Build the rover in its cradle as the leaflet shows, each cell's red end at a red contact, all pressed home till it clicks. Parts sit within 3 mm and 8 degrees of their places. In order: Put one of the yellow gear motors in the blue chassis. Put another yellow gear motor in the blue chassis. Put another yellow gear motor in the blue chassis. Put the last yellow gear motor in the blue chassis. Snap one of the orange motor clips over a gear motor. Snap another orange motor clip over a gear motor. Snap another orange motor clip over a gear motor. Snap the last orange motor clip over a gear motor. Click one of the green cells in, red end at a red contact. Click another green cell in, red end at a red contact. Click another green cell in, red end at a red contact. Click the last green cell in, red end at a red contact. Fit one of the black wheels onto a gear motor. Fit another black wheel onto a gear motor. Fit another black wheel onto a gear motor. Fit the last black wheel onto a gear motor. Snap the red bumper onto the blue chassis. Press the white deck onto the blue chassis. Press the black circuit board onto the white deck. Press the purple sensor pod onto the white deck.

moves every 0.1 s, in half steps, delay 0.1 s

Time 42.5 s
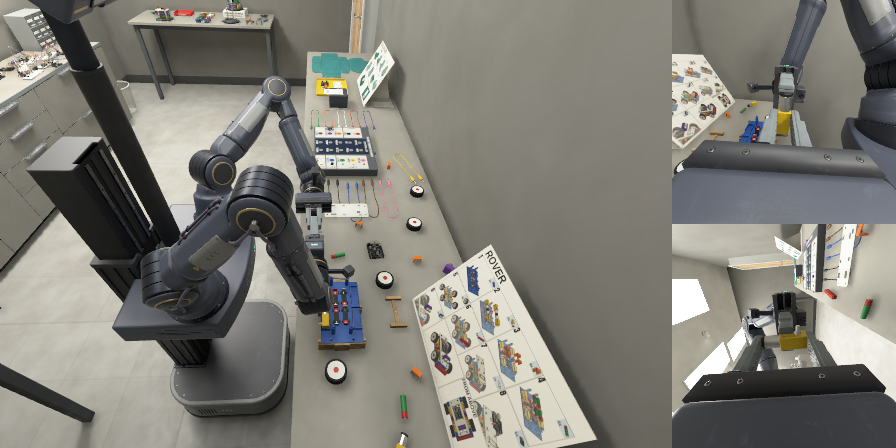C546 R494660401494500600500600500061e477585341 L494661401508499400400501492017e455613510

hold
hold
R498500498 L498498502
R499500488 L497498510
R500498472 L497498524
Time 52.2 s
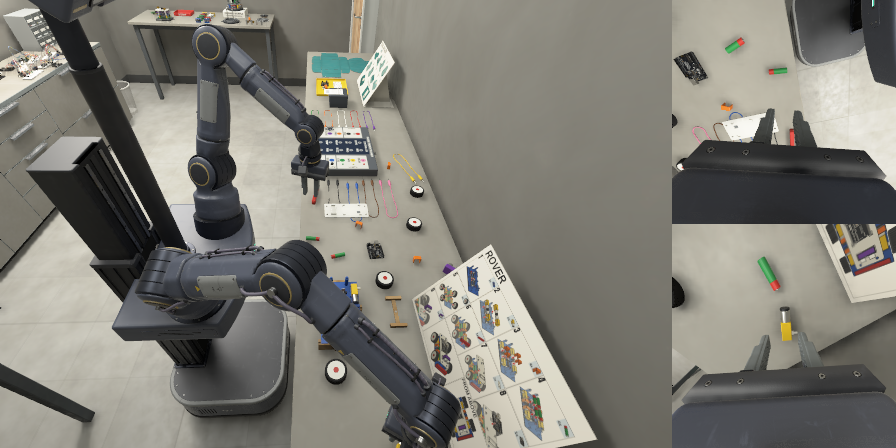C546 R548697280500600500589500454040e489606321 L488670447500600500403500526026e427566468

R498498500
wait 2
R500510500
R500528498
R500550496
R500562496
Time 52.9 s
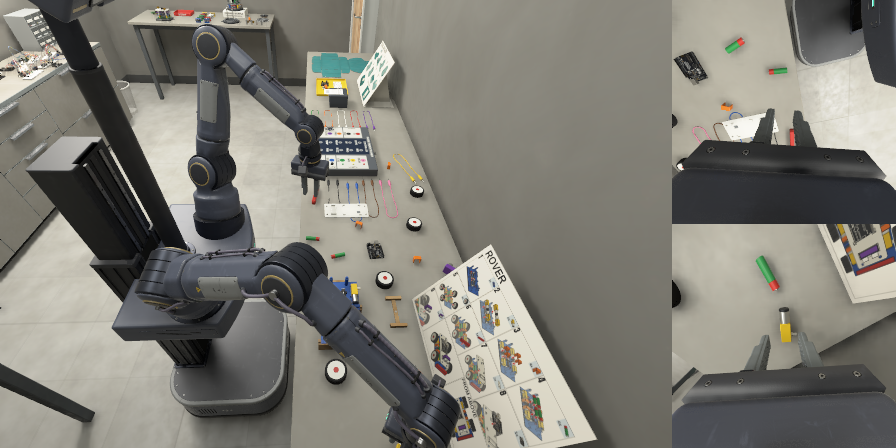C546 R548698279500600500589500454040e490608321 L488670447500600500403500525026e427566468

R500554500
R500538500
R500516502
R498504502
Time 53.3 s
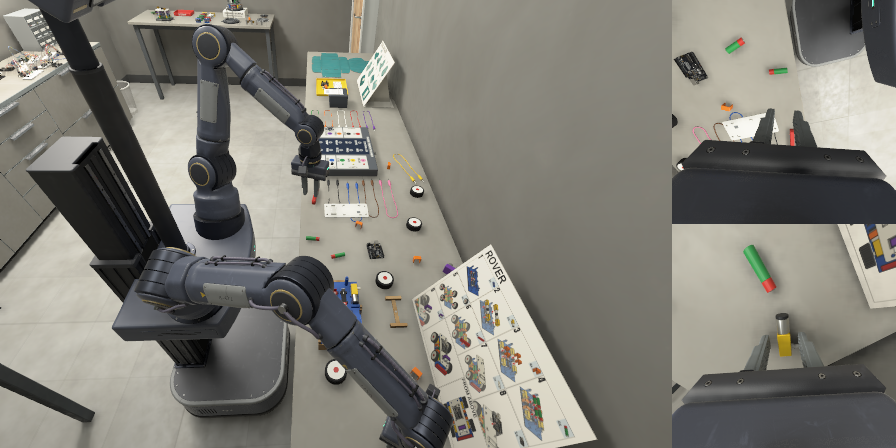C546 R549710279500600500589500454040e493614319 L488670447500600500403500526026e427566468

hold
R498498500500500500460
hold
hold
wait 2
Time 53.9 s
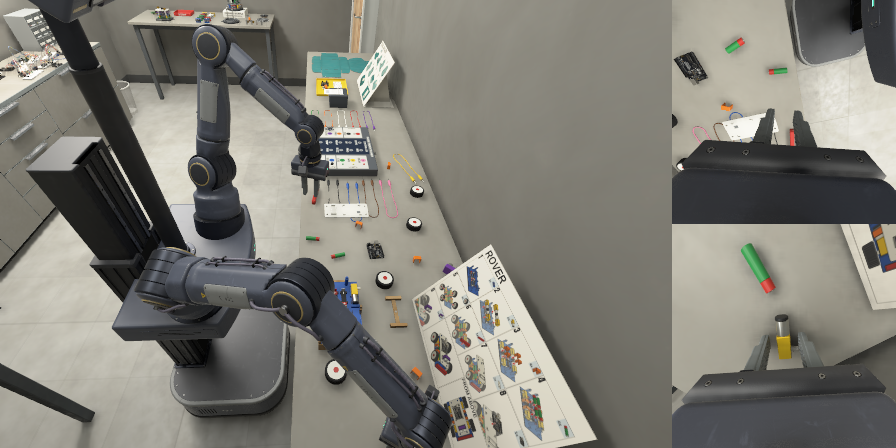C546 R549712279500600500589500454040e493615319 L488670447500600500403500525026e427566468

hold
hold
hold
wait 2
R498486502
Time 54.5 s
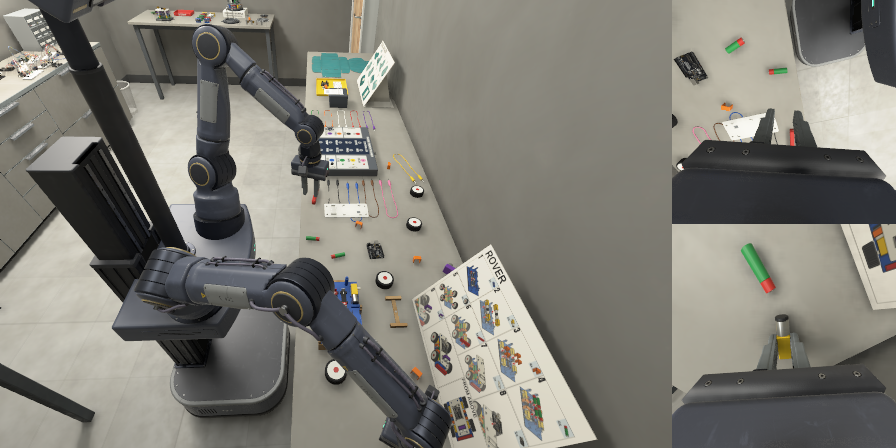C546 R549712279500600500589500454017e493615319 L488670447500600500403500525026e427566468

R498470502
R498446504
R495428510500498500500
R488426533500490500500
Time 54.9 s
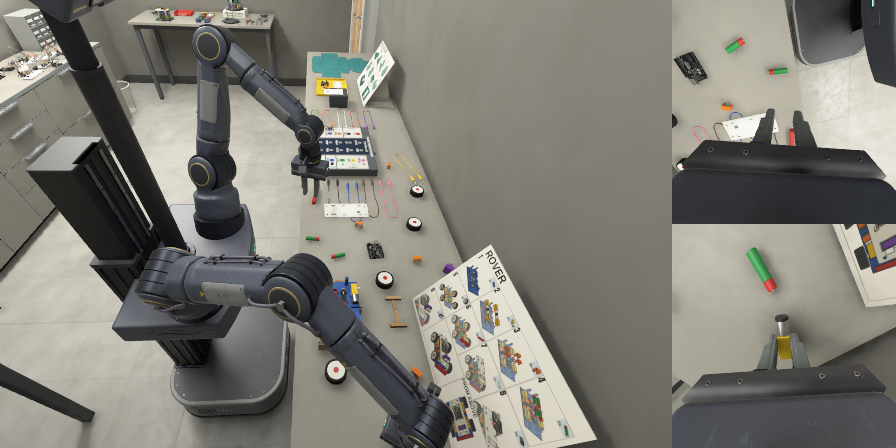C546 R549706279500600500589500454017e492611320 L488670447500600500403500525026e427566468

R481436561500484500500
R475452585500482500500
R471468593500482502500e473446557
R468476598502482502500e471450556
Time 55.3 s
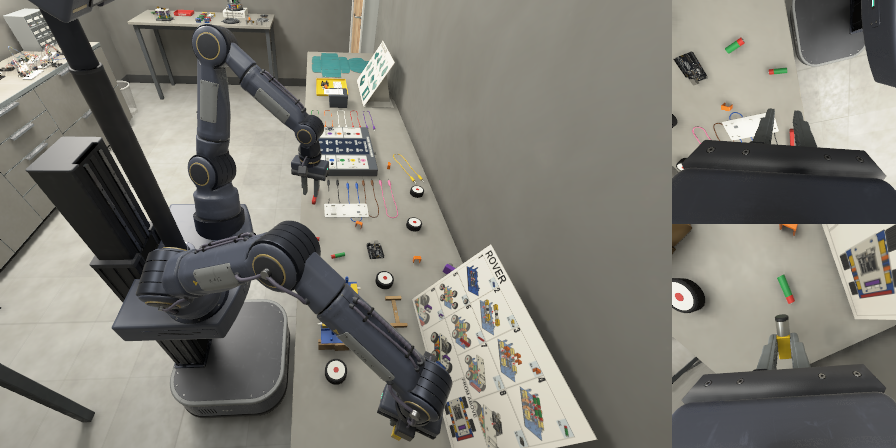C546 R546693290501600500593499463017e486598327 L488670447500600500403500525026e427566467

R471478597502482500500
R471478597500482500500
R470478599500482500500
R468476600500480500500
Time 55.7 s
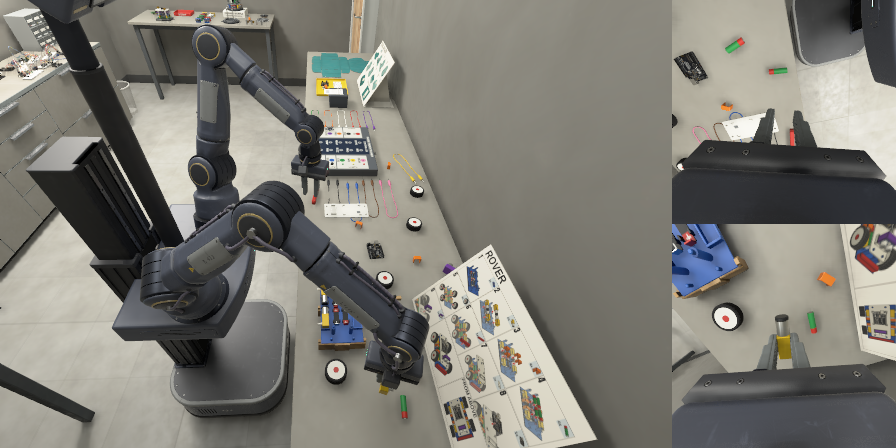C546 R539688311500600500597500476017e479587338 L488670447500600500403500526026e427566468

R468476598500482500500
R471478597500482500500
R471478595500482500500
R470480599500482502500
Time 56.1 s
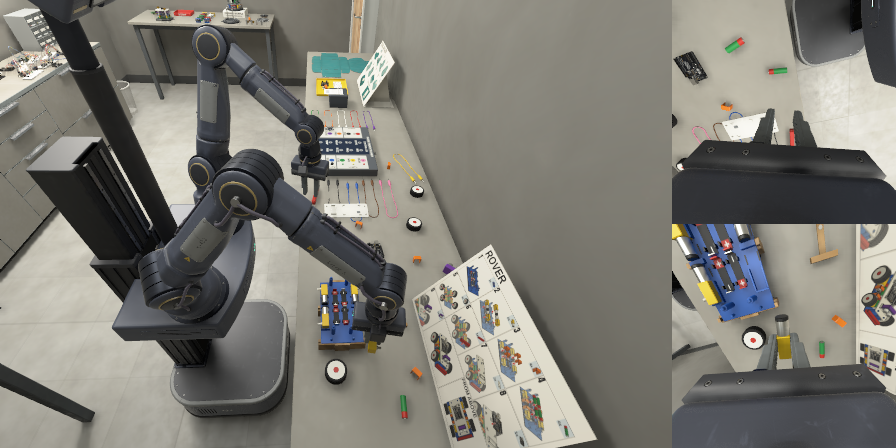C546 R534684329501600500599499488017e470579347 L488670448500600500403500526026e427566468

R471488595502482502500
R476518575502484500500
R483544545500488500500
R493548524
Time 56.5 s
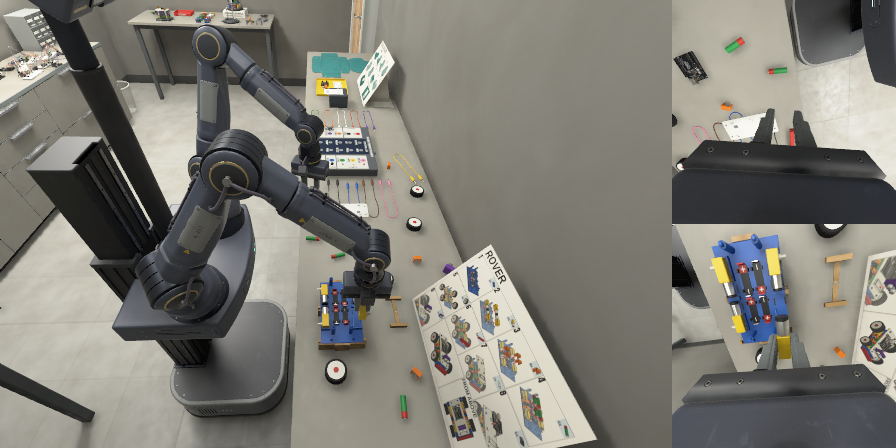C546 R528683351500600500600500502017e465576354 L488670448500600500403500525026e427566468

R498532506
R498516500
hold
hold
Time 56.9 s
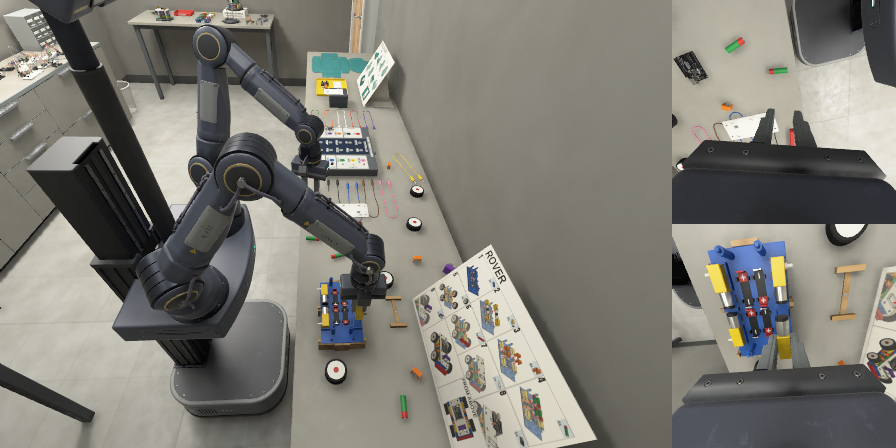C546 R527690354500600500600500505017e469579356 L488670448500600500403500526026e427566468

hold
hold
hold
R498498498
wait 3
R500506500502498500500
R500514502504498500500
R500526502504500498500
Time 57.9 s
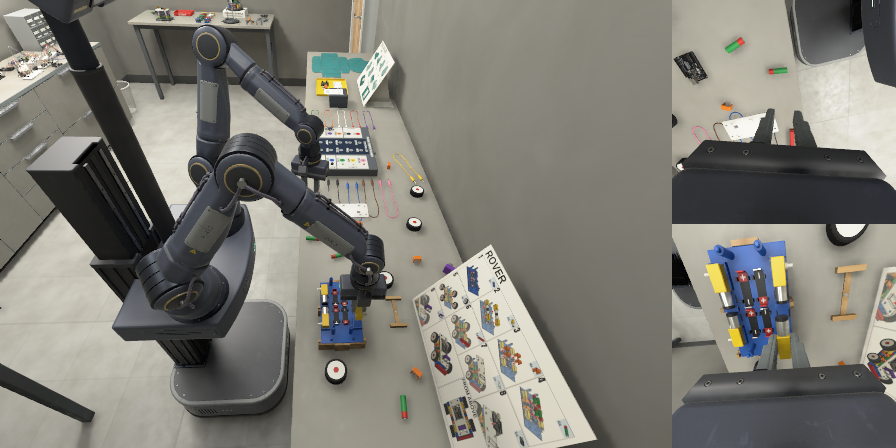C546 R527691354500600500600500506017e469579356 L488670448500600500403500525026e427566468

R500532502504500498500
R500530502
R498520500
R498514500
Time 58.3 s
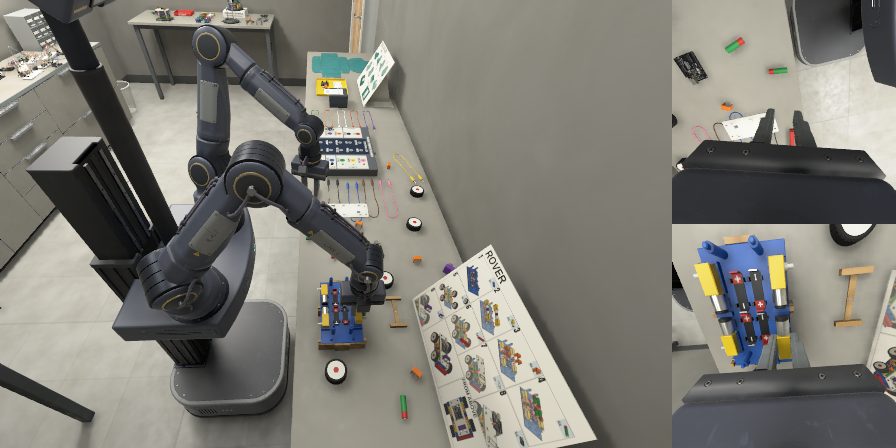C546 R527697354500600503600500506017e473582355 L488670448500600500403500525026e427566468

R498514498
R496508496
R494502496
R496502498
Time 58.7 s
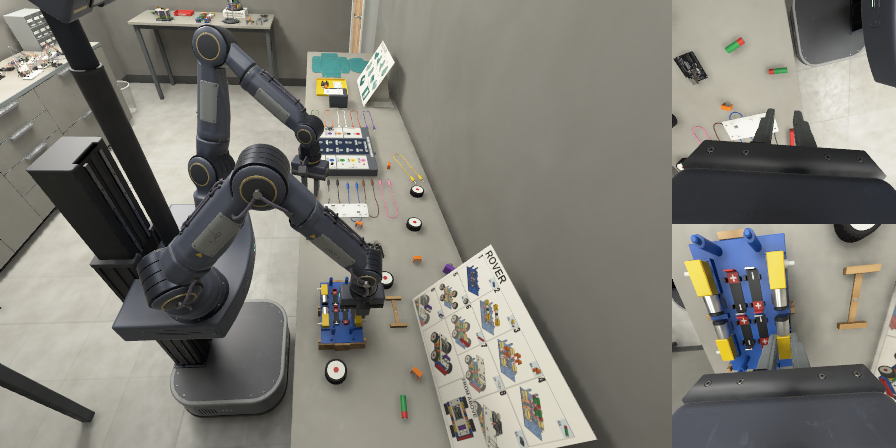C546 R527700354500600503600500506017e474583355 L488670448500600500403500525026e427566468

R498508498498500500500
R498512500496500500500
R498512500494500500500
R498516500
